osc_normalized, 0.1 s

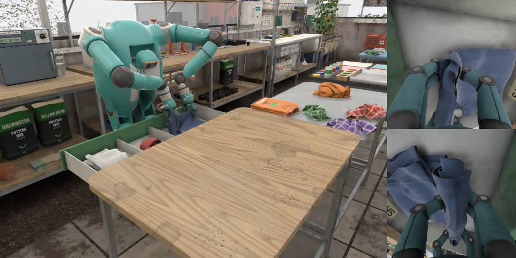R 303 54 736, 26 18 -95, -96 -1 -27, 0, tips 0 -9 144, 12 7 146, -12 8 146. L 302 186 736, 27 12 -95, 96 4 28, 4, tips 0 12 144, 12 -10 145, -12 -9 145. Base. Camera 1399 -901 1317, -65 65 -39, 71 70 -1

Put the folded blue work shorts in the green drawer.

[-0.017, -0.002, -0.021, 0.000, 0.000, 0.000, 1.00, 0.000, 0.001, -0.006, 0.000, 0.000, 0.000, 0.000, 0.000, 0.000, -0.020, 0.005, -0.019, 0.000, 0.000, 0.000, 1.00, 0.000, 0.000, 0.000, 0.000, 0.000, 0.000, 0.000, 0.000, 0.000, 0.000, 0.000, 0.000]
